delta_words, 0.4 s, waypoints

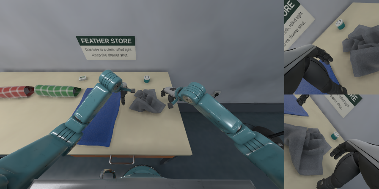R 148 463 355, -2 100 7, -30 -7 95, 75, tips 15 2 124, 21 91 125, 4 93 125. L -108 450 372, 0 100 -9, 0 -9 -100, 80, tips 15 1 124, 21 -93 126, 5 -94 125. Base. Head 0 49. Camera 1373, 0 75 66, 100 0 0

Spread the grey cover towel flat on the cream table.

R left 7 down 16 away 18 tipnear 1 ccw 10 close 15t500508500i500492500m500492500 L right 28 down 7 away 29 tipnear 6 close 14t500493500i500507500m500508500
